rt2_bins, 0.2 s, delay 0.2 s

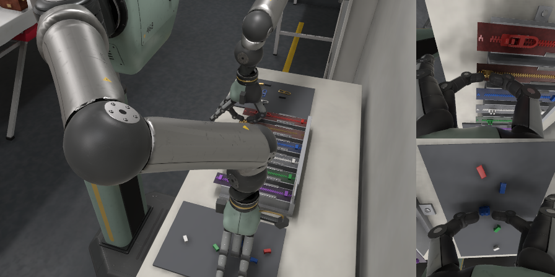R 435 -305 20, 0 -3 -100, 5 -100 3, 20, tips 0 -20 129, 23 101 131, 0 18 131, -23 101 130. L 346 89 54, 2 0 -100, 100 0 2, 6, tips 0 15 129, 23 -91 138, 0 -9 131, -23 -96 135. Base. Camera 511 -760 761, -23 70 -67, 95 31 0

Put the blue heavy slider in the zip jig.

0 129 128 127 128 128 128 238 128 129 128 128 128 128 128 126 128 128 128 128 134 128 129 128 128 128 255 128 128 128 128 128 128 128 128 128 128 128 128 128 128 128
